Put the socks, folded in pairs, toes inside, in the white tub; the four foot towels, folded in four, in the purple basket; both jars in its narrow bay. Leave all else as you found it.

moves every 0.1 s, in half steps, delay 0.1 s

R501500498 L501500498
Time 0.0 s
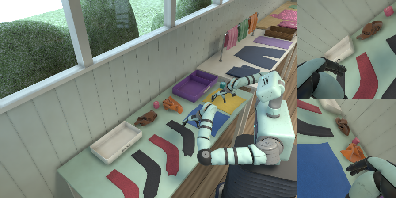C536 R630773604500600500406500533081t513490603i518589604m503590605e725721606 L559753514500600500594500467081t513510603i518411604m503410605e565738439

B501503498
B504509494
B508518489
B513527483
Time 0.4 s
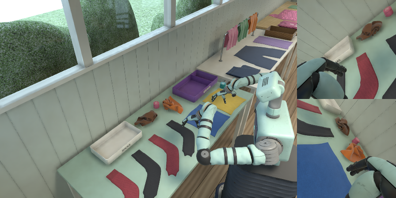C536 R630773603500600500406500534081t513490603i518589604m503590605e725721604 L558753514500600500594500466081t513510603i518411604m503410605e563738438

B516534478
B520541473
B523548469
B525553466
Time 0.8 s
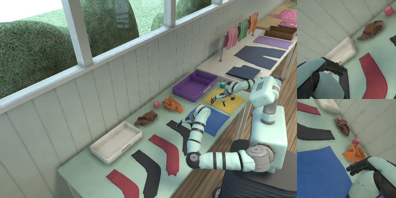C536 R626773594500600500408500540081t513490603i518589604m503590605e721721589 L549753510500600500592500460081t513510603i518411604m503410605e548738434

B527556463
B528558462
B529559461
B529559462
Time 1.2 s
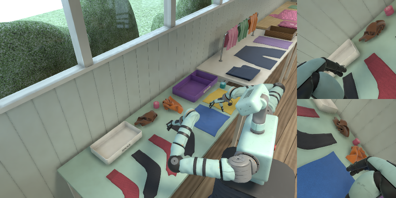C536 R618773578500600500414500551081t513490603i518589604m503590605e713721564 L530753504500600500586500449081t513510603i518411604m503410605e524738430

B528558463
B526554465
B524550467
B521544471
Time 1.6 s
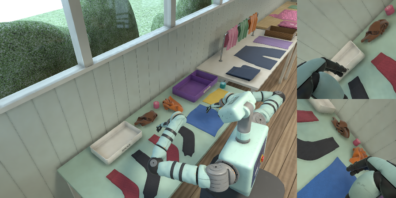C536 R609773564501600500420500561081t513490603i518589604m503590605e701721539 L513753501500600500579500439081t513510603i518411604m503410605e498738428

B517537476
B514530481
B510522486
B506513492
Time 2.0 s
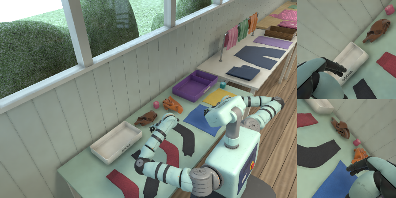C536 R603773557501600500425500566081t513490603i518589604m503590605e692721524 L503753500500600500575500434081t513510603i518411604m503410605e481738429

hold
hold
hold
hold
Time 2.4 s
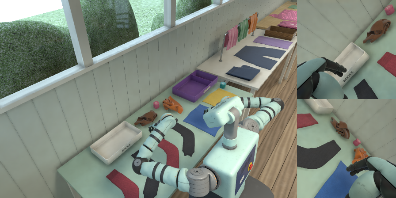C536 R602773556500600500425500567081t513490603i518589604m503590605e690721521 L502753501500600500574500433081t513510603i518411604m503410605e478738429

hold
R499502496 L499504496e495490497
R501514498e500524500 L501514498e483460490
R502530499e500550500 L502530499e474444486
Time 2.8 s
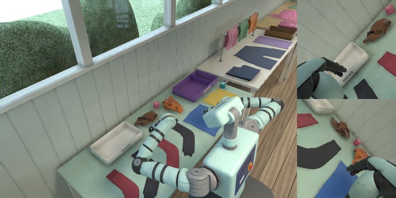C536 R602773556501600500425500567081t513490603i518589604m503590605e690721521 L502754500500600500574500433081t513510603i518411604m503410605e478737429

R500544500499500498500e498562499 L500544500499500498500e477454490
R498550499e498562499 L498550499e482470494
R498544499e499554496 L498542499e485484500
R501540498e500554494 L499538498e488494503
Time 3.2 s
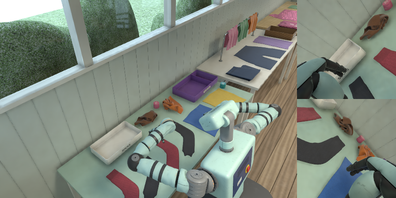C536 R602784556501600500425501567081t513490603i518589604m503590605e690733521 L501765501500600499575499433081t513510603i518411604m503410605e473728426

R501538498e500554492 L501538498e491494504
R501536498e500552492 L503534497e493490506
R501530496501500502500e499552490 L501526496e495488503
Re501534489 L503508495501500502500e502478499
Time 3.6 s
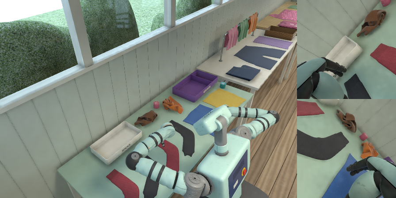C536 R602792556501600500425501567081t513490603i518589604m503590605e690745519 L502773501501600500575499433081t513510603i518411604m503410605e471726427

R501500496 Le506476500
R503498497
hold
L499504498
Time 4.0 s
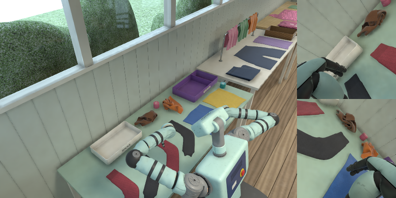C536 R602793556501600500425500567081t513490603i518589604m503590605e690749518 L502773500500600500575500433081t513510603i518411604m503410605e471722427

Lm500501500
L496502491500510500500t500497501i500502501
L491504475502524499500t500489503i500507502m500504501
L487506466502532499500t500497501i500502501m500501500
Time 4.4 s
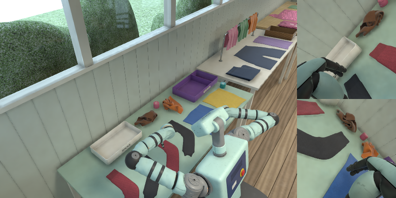C536 R602793556501600500425501567081t513490603i518589604m503590605e690749518 L501773499500600500570500429081t513509604i518412605m503411605e471723426

L486508462500534500500t500485502i500510502m500507500
L486508462500534500500t500502500i500501500m500501500
L486508462500532500500t500497500i500502500m500501500
L487510460499532498500t500488500i500507501m500504500
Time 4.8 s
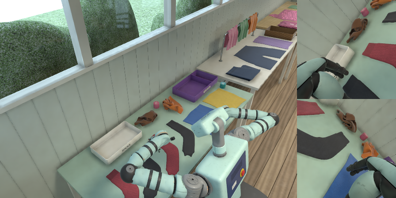C536 R602793556501600500425501567081t513490603i518589604m503590605e690749518 L498775491500600501550501413071t513501606i518419606m504415606e465730412

L489512457499532498500t500499500i500501500m500501500
L489512457500532500500t500490501i500507501m500505500
L486512456500532500500t500510498i500496499m500502500
L486512456500530500500t500505498i500499499m500504500
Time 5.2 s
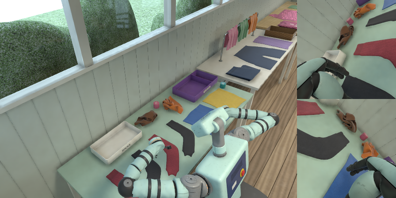C536 R602793556501600500425501567081t513490603i518589604m503590605e690749518 L495777482500600501527501404061t513494607i518423607m504419606e463735397

L488514454500530500500
L487516452498530499500t500501499i500501499m500504500
L487516452498530499500t500498499i500502499
L489516451500530500500t500496500i500503500m500504500
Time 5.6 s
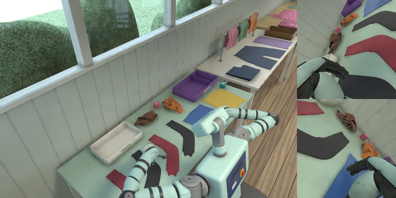C536 R602793556501600500425501567081t513490603i518589604m503590605e690749518 L492780472500600500504500400065t513500605i518422606m504423606e465737381

L489516449500528500500t500498500m500501500
L488516447500528500500t500485500i500510500m500506499
L490518445498528501500t500498500i500502500m500503500
L489522443498528501500t500497500i500503500m500504500
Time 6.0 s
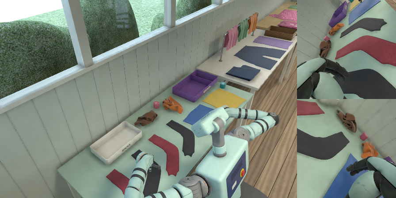C536 R602793556501600500425501567081t513490603i518589604m503590605e690749518 L489784461500600501482501402051t513491605i518429606m504427605e470735368

L489524441500528500500t500494500i500505500m500504500
L490524438500526500500t501481497i500514499m500508499
L492524436498526501500t500498500i500503500m500503500
L491526434498528501500t500496499i500504499m500504500
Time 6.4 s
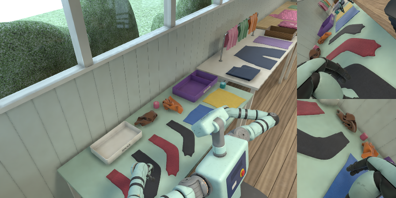C536 R602793556501600500425501567081t513490603i518589604m503590605e690749518 L487789447500600501462501407033t513481604i518437605m504433605e478730357

L491528434498526501500t499507500i500497500m500501500
L493520450500518500500t500504500m500501500
L498508478500510500500
hold
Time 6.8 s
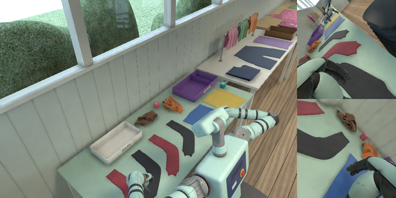C536 R602793556501600500425501567081t513490603i518589604m503590605e690749518 L485793436500600501448501415038t513486604i518435605m504435605e485724351

hold
hold
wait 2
L501502498
hold
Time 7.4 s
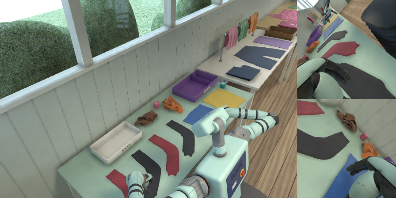C536 R602793556501600500425501567081t513490603i518589604m503590605e690749518 L485793436500600500447501415040t513487604i518435605m504435605e485725351

hold
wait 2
R501500504499504504500e499512498
R499500513498508507500e500520500
R497500521497512511500e500526500
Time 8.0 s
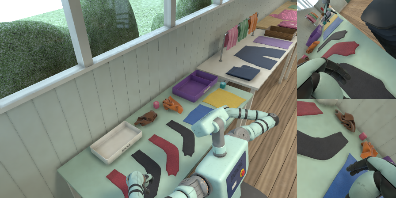C536 R602793556499600500426500568081t513490603i518589604m503590605e690750518 L485793436500600500447501415040t513487604i518435605m504435605e485724351

R495502530496516516500e496540501
R493504537493520520500e494552502
R490506542490524525500e486560504
R483510546487528528500e483570506
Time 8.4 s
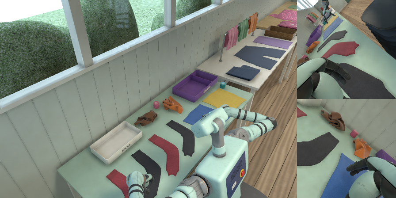C536 R600793564485599495437494578081t513490603i518589604m503590605e689758518 L485794436500600500447501415040t513487604i518435605m504435605e485725351

R475514548483528531500e469578514
R464520551480528534500e461588516
R445524550477526537500e444592523
R425528544473522538500e427594529
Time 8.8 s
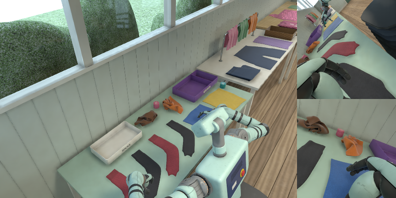C536 R592796575459590487457494590081t513490603i518589604m503590605e683775521 L485793436500600500447500415040t513487604i518435605m504435605e485725351

R404528537469520539500e410590536
R379526526465514538500e393584540
R352520510464506534500e373572544
R328514489463498526500e357556546
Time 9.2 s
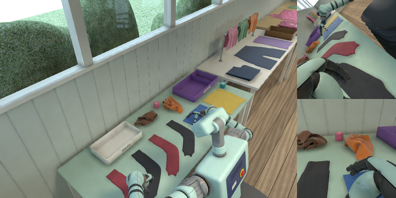C536 R567802582434569472468508594081t513490603i518589604m503590605e663794530 L485793436500600500447500415040t513487604i518435605m504435605e485725351

R307510457465488517500e344536545
R293508422471476508500e337514541
R293502389482464494500e333492533
R304498361494458485500e331472526
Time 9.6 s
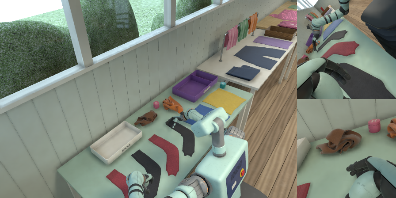C536 R523804569434553447454528584081t513490603i518589604m503590605e629802540 L485793436500600500447500415040t513487604i518435605m504435605e485724351

R502508501499500498500 B500500501
hold
hold
hold
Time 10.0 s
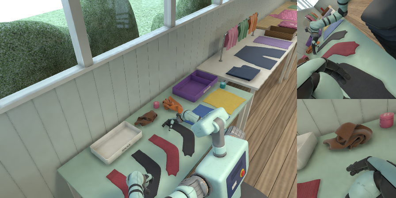C536 R521805567436554445453530583081t513490603i518589604m503590605e623802541 L485793436500600500447501415040t513487604i518435605m504435605e485725351

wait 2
Re506492507
Re511486512
hold
Re506492507
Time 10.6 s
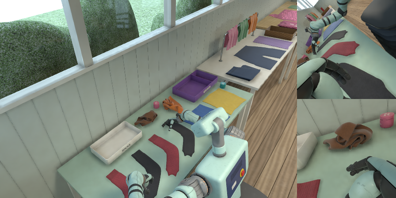C536 R521805568436554445453530583081t513490603i518589604m503590605e624800542 L485794436500600500447501415040t513487604i518435605m504435605e485725351

hold
hold
hold
hold
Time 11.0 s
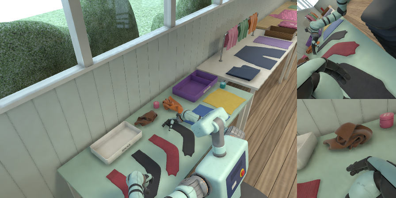C536 R521805568436554445453530583081t513490603i518589604m503590605e625799543 L485793436500600500447501415040t513487604i518435605m504435605e485724351

Re515476519
Re531444539
Re533426545
R502498499e528420542
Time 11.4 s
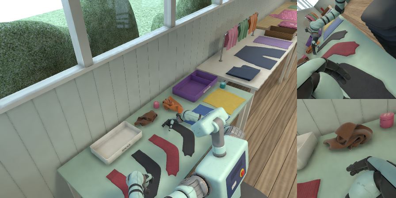C536 R521805567436554445453530583081t513490603i518589604m503590605e628793547 L485793436500600500447501415040t513487604i518435605m504435605e485724351

Re518420539
Re511422534
Re505424528
Re500426523
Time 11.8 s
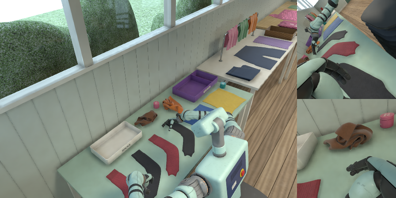C536 R521805567436554445454530583081t513490603i518589604m503590605e633776556 L485793436500600500447501415040t513487604i518435605m504435605e485725351

R504500499e497450513
Re499482504
hold
hold
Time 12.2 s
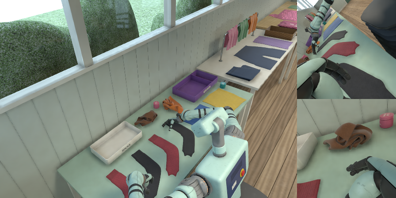C536 R521805567436554445454530583081t513490603i518589604m503590605e633765559 L485793436500600500447501415040t513487604i518435605m504435605e485724351

hold
R492484492509492494500t500501500
R481468482519486487500t500508502i500495501m500497500
R474464478521484484500t500502501i500498501m500498500
R473466474521486484500t500510502i500496501m500497500
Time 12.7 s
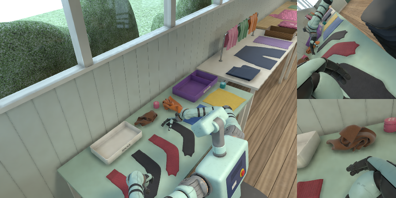C536 R519802566442561446450526583081t513492604i518588605m503589605e630763560 L485793436500600500447500415040t513487604i518435605m504435605e485724351

R472470472521486486500t500515502i500492502m500495500
R470470471521486486500t500502500i500496500
R467474467521486486500t500504501i500496501
R467476467519488487500t500494499i500502499m500498500
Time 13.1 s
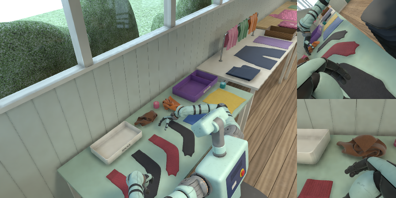C536 R513796560455575451444519581066t513503606i518580606m503584605e621759562 L485793436500600500447500415040t513487604i518435605m504435605e485724351

R466480465519488487500t500501500i500499500m500498500
R464482464520490489500t500514500i500491501m500494500
R463488462520490489500t500500499i500498499m500496500
R463494460517490487500t500503500i500498500m500497500
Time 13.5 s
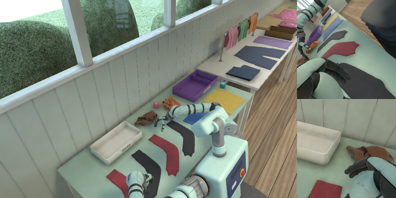C536 R505791553467586460438513578064t513503606i518579606m504581605e608756562 L485793436500600500447500415040t513487604i518435605m504435605e485724351

R460496459517490487500t501515499i500489500m500492500
R458498457518492489500t500499499i500499499m500496500
R455498454518492489500i500501499
R454498450518492489500t500501499i500499499m500496500
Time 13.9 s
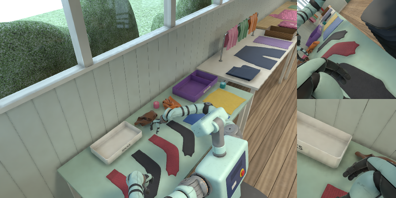C536 R498791545477592469434509575048t513512606i518571607m504575605e594754559 L485793436500600500447500415040t513487604i518435605m504435605e485724351

R451500449516492492500t500498499i500499500m500499500
R449502447516492492500m500498500
R446502444518494491500t500499500i500499500m500498500
R445502440516494492500t500502500i500498500m500497500
